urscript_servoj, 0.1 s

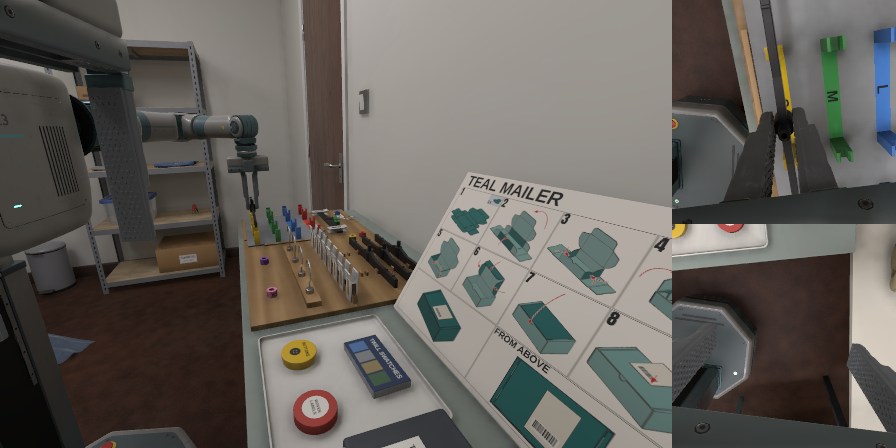R joints -17 128 20 120 122 -72 37, 456 -392 277, 0 0 -100, 0 -100 0, 128. L joints 92 91 -93 130 -93 91 -37, 380 491 105, -1 4 -100, 97 24 0, 17. Torso joints 706. Base. Camera 612 -589 352, 5 96 -29, 100 -6 -3
servoj([-0.2926, 2.2415, 0.3464, 2.0977, 2.1339, -1.2508, 0.6513]) # right
rq_move(0) # right
servoj([1.6053, 1.5796, -1.6268, 2.2687, -1.6154, 1.5888, -0.6420]) # left
rq_move(220) # left
set_torso([0.706])
set_base([0.000, 0.000, 0.0000])

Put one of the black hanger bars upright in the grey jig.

servoj([1.5844, 1.5788, -1.6409, 2.2687, -1.6377, 1.5621, -0.6398]) # left
rq_move(255) # left
set_base([0.000, 0.000, -0.0003])
